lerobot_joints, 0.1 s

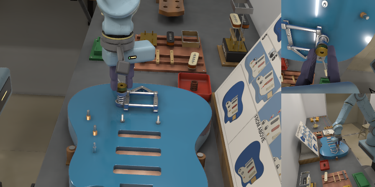R joints 12 26 15 122 -22 39 -111, 473 4 98, -1 1 -100, -92 -39 0, 22. Torso joints 525. Base. Camera 525 -871 583, 0 87 -50, 100 2 4
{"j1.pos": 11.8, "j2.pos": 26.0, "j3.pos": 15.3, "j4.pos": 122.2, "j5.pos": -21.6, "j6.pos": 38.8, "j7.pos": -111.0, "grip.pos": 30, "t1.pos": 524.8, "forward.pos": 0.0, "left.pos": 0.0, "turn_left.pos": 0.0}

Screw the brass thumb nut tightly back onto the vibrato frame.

{"j1.pos": 4.7, "j2.pos": 25.3, "j3.pos": 7.5, "j4.pos": 122.4, "j5.pos": -15.8, "j6.pos": 37.9, "j7.pos": -86.2, "grip.pos": 19, "t1.pos": 524.7, "forward.pos": 0.0, "left.pos": -0.2, "turn_left.pos": 0.0}
